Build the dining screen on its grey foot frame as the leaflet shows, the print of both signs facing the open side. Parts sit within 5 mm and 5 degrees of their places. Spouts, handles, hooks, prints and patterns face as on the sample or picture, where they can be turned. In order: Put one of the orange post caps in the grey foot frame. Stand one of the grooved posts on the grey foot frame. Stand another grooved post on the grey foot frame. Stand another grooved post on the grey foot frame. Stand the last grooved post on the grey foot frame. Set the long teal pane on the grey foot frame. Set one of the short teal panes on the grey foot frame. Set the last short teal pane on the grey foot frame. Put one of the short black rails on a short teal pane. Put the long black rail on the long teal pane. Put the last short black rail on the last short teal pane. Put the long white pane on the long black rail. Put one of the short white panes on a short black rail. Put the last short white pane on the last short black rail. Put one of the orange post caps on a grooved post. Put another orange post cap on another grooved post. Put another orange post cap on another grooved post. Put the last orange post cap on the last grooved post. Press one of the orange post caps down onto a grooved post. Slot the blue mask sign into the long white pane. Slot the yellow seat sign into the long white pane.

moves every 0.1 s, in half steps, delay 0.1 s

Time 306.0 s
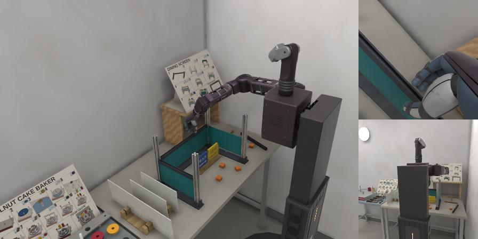C529 R505728626510599490415514551025t512520605i518558605m503558605r489559603l477560592e580667643

R611492540494468496500
R611494540494468498500
R611500542494468498500
R612504544494468498500
R612508544494468498500e620492519
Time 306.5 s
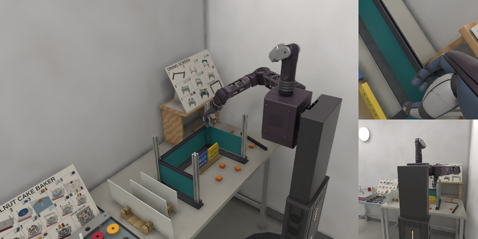C529 R533727637514598489405516527025t512520605i518558605m503558605r489559603l477560592e608664657

R610510544494470498500e613490509
R608516544494470498500
R606524544494468498500
R604532544494468498500
R600542545496468498500
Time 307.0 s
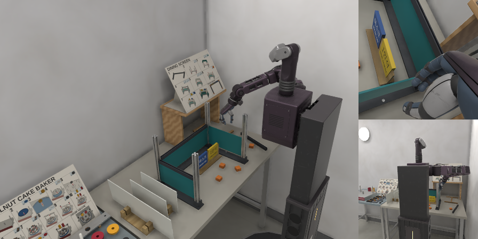C529 R560731648517598488402518500025t512520605i518558605m503558605r489559603l477560592e636664659

R596552543496468498500
R591560539496466498500
R585568538496466498500
R581574538496468498500
R579580536496468498500
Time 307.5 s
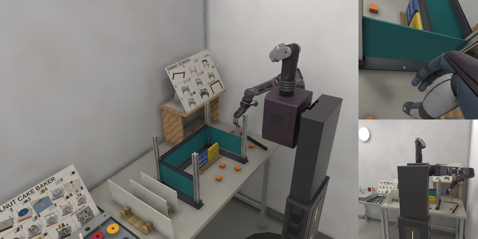C529 R583745658521597489405518473025t512520605i518558605m503558605r489559603l477560592e650668655

R575582534496468498500
R569580533496468498500e482532499
R560572530496472500500
R544554521498480500500
R529534512500486500500
